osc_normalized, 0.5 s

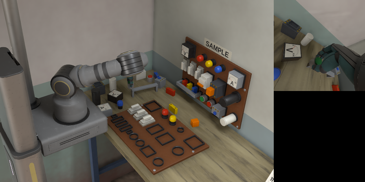R 451 169 95, 0 0 -100, 40 92 0, 24, tips 12 20 104, 19 56 105, 4 57 105. Base. Camera -361 -1138 1081, 45 70 -56, 84 -54 0

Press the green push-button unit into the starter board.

[-0.377, -0.655, -0.001, 0.000, 0.000, 0.000, 0.76, 0.000, 0.000, 0.000, 0.000, 0.000, 0.000, 0.000, 0.000, 0.000, 0.000, 0.000, 0.000]
